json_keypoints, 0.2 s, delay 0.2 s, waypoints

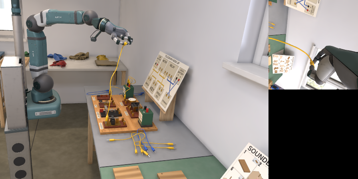R 413 -399 582, 8 -90 -43, 100 7 3, 1, tips 18 35 107, 18 58 108, 7 45 63. Base. Camera 0 -1443 755, 39 86 -33, 92 -39 7
{"arm": {"points": [403.3, -290.9, 633.8, 401.9, -399.5, 581.6, 423.2, -397.9, 582.2], "thumb": [18.1, 34.8, 106.7], "index": [18.3, 57.6, 108.0], "middle": [6.7, 44.8, 63.1]}, "base": [0.0, 0.0, 0.000]}

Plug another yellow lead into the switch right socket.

{"arm": {"points": [388.7, -306.4, 649.4, 381.9, -411.8, 591.6, 401.9, -411.5, 592.2], "thumb": [20.9, 54.1, 94.3], "index": [22.6, 40.0, 96.1], "middle": [6.7, 44.5, 63.2]}, "base": [0.1, 0.0, 0.000]}
